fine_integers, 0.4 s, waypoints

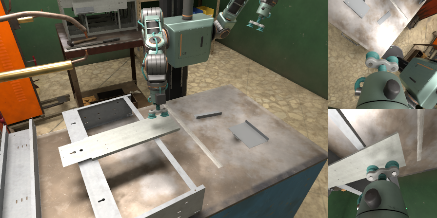R 701 -493 960, 24 -8 -97, 14 99 -5, 40. L 544 54 1161, -1 -37 -93, -89 -42 18, 40. Camera 1335 -775 1492, -73 35 -58, 43 90 0
70127,-49339,96019,1958,28858,-967,4000,54437,5363,116135,23896,-14659,2615,4000

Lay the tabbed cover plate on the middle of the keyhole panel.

72060,-33930,94164,2998,26557,-177,4000,54461,5339,116120,23897,-14657,2624,4000
